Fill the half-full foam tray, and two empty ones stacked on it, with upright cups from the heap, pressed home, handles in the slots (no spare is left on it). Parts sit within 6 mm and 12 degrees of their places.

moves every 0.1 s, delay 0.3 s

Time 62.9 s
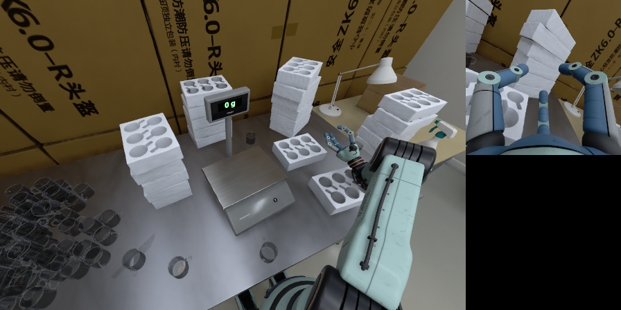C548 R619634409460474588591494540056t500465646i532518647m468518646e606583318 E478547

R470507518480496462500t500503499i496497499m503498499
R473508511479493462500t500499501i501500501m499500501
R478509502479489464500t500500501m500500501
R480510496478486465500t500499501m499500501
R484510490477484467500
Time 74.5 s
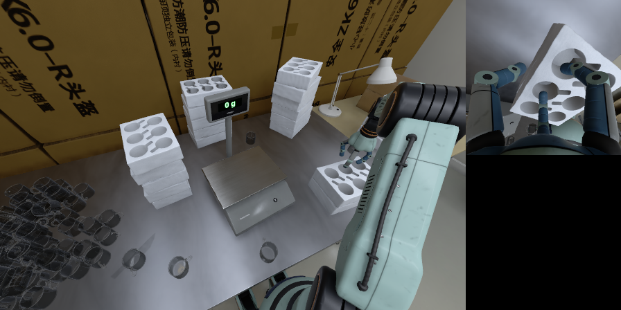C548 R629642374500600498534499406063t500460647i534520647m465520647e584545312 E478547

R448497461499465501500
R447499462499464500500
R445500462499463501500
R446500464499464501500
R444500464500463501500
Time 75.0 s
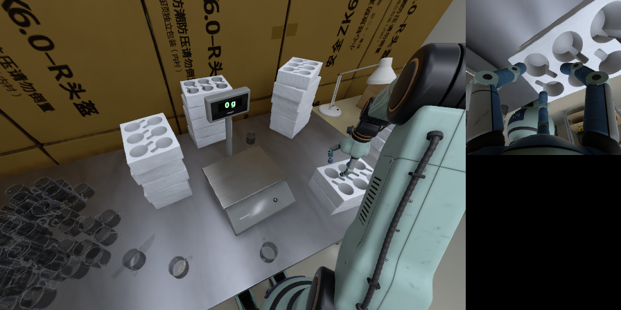C548 R607635356501600499578499437063t500460647i534520647m465520647e569527298 E478547

R442500467500462501500
R442501471499463501500
R439501476499461501500
R437501481499461501500
R435501485499461501500
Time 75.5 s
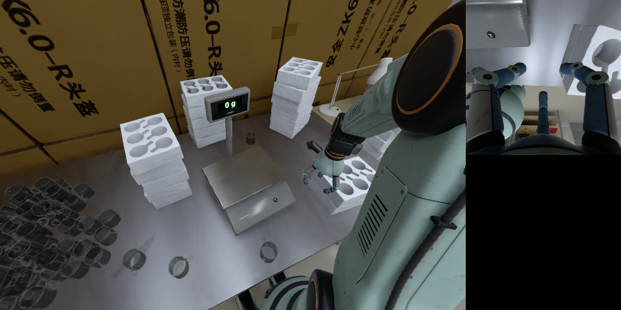C548 R577635337502600500600498502063t500460647i534520647m465520647e552515281 E478547

R435501488499462502500
R434501489499463502500
R434501488499464502500
R436501484499465502500
R438502480499466502500
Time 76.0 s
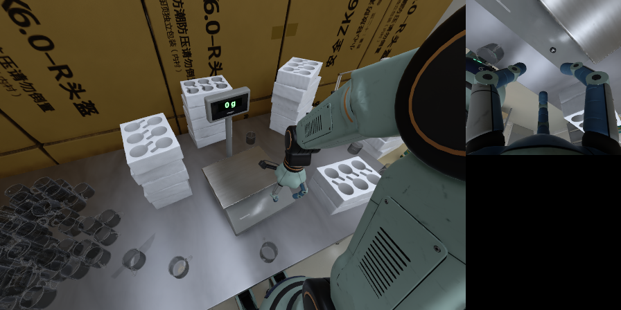C548 R542636328502600501574498568063t500460647i534520647m465520647e544511268 E478547

R438502475499465501500
R439501471499465501500
R440501469499463502500
R442501469499463502500
R439501471499461502500
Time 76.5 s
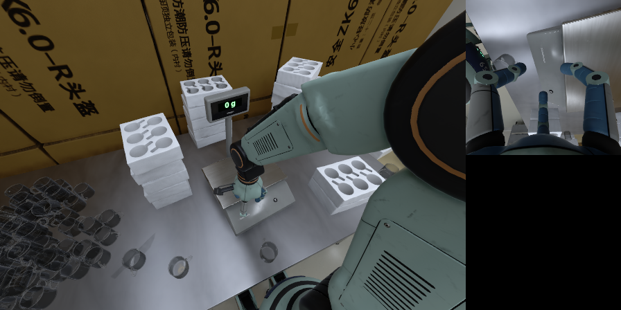C548 R508637317502600501516499599063t500460647i534520647m465520647e540511267 E478547

R437502475498461501500
R436502480498461501500
R434502484499461501500
R434502488499463501500
R432502491499463501500
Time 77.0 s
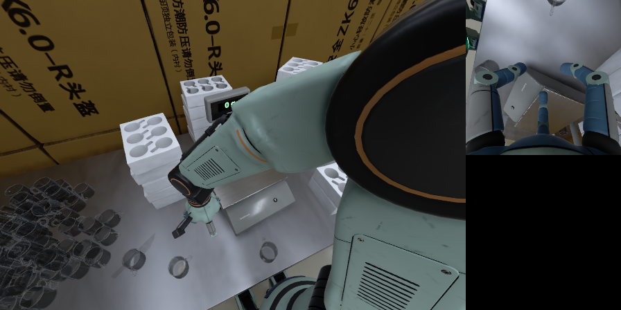C548 R476637301501600501447500585063t500460647i534520647m465520647e530513269 E478547

R433502494499463501500
R433502495499463501500
R436502496499466501500
R441502498499469501500
R449502499500473501500
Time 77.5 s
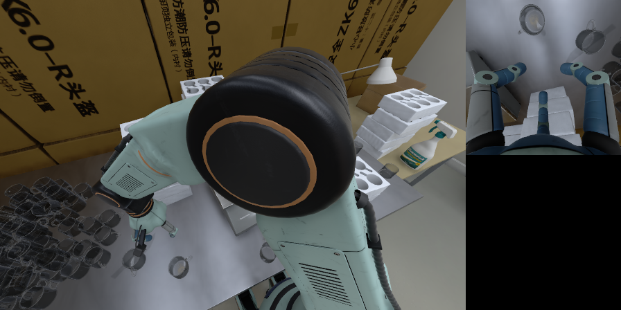C548 R441638296501600501405501530063t500460647i534520647m465520647e508522273 E478547

R456502500500477501500
R463501500500480501500
R472501501500485501500
R482501501500491501500
R492500500500496501500
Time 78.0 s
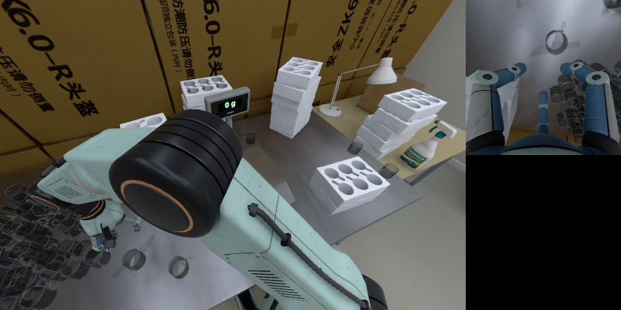C548 R412638295501600500403501478063t500460647i534520647m465520647e488537275 E478547

R499500500
hold
hold
B500502500
B500507500
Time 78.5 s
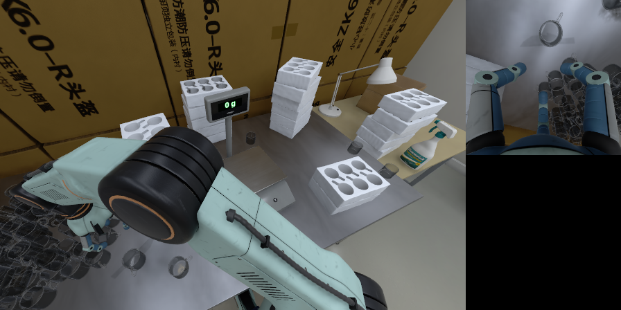C548 R406638295500600500406500466063t500460647i534520647m465520647e483542275 E478547

B501514500
B501521499
B501527499
B501531499
B501532499
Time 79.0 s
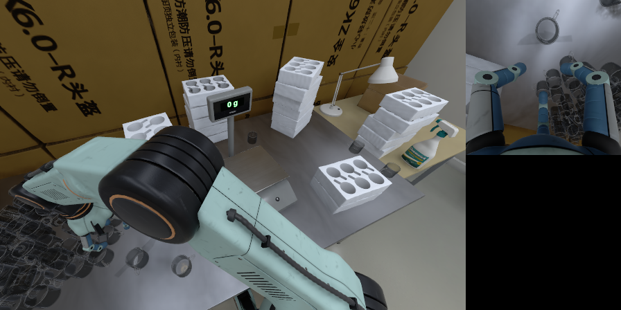C548 R406638295500600500406500466063t500460647i534520647m465520647e483542275 E478547

B501532499
B501530499
B501526499
B501521499
B501515500
